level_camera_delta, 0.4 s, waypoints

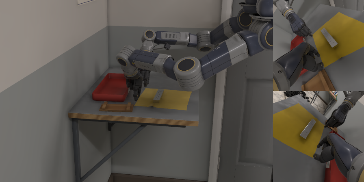R 49 531 1656, 0 100 0, -23 0 -97, 14, tips 15 26 124, 15 67 125, 6 44 75, -10 40 66, -22 39 60. L 4 532 1467, 0 100 0, -23 0 -97, 13, tips 15 -27 124, 15 -67 125, 6 -43 74, -10 -40 66, -22 -39 60. Base. Camera 1417, 0 33 95, 100 0 0

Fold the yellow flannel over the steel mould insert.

R501523500500498501501t500500500i500500500m500500500r500500500l500500500 L501523501500499500499t500500500i500500500m500500500r500500500l500500500 B500500500
